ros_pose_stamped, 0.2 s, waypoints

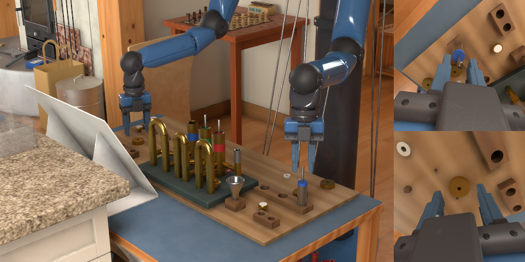R 546 -279 59, 0 0 -100, 93 -38 0, 56. L 509 378 133, 9 8 -99, 66 -76 0, 28. Base. Camera 1668 1336 829, -60 -71 -37, -75 66 -3
right_pose: {position: {x: 0.5461, y: -0.2787, z: 0.0587}, orientation: {x: -0.829, y: -0.559, z: 0.002, w: 0.001}}
right_gripper: {position: 0.0559}
left_pose: {position: {x: 0.5089, y: 0.3778, z: 0.1332}, orientation: {x: -0.935, y: -0.349, z: -0.057, w: 0.021}}
left_gripper: {position: 0.0282}
base: {forward: 0.0000, left: 0.0000, turn_left: 0.000}

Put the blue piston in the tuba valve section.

right_pose: {position: {x: 0.5460, y: -0.2790, z: 0.0586}, orientation: {x: -0.829, y: -0.559, z: 0.002, w: 0.001}}
left_pose: {position: {x: 0.5082, y: 0.3775, z: 0.1188}, orientation: {x: -0.935, y: -0.349, z: -0.058, w: 0.021}}
base: {forward: -0.0001, left: -0.0001, turn_left: 0.000}
